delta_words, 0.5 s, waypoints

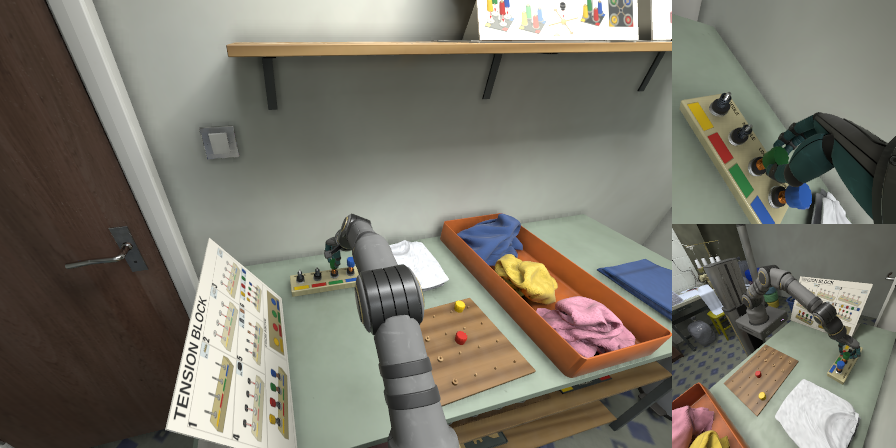R -7 589 666, 0 100 -1, -44 1 90, 20, tips 12 22 104, 20 55 106, 5 56 105. Base. Camera 1481, 0 56 83, 100 0 0

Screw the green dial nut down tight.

R up 1 cw 57 close 15t502515496i499492498m500493497
